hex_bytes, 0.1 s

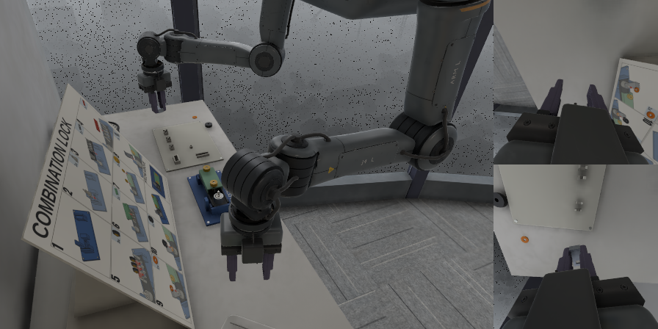R -291 529 1028, -1 100 0, -78 -1 -62, 18. L 13 505 364, 0 100 0, -100 0 -6, 49. Base. Camera 595, 1 60 80, 100 -2 0

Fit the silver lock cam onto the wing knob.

8F381E7CE8088028F3DDE8008008008008008007BA800800800
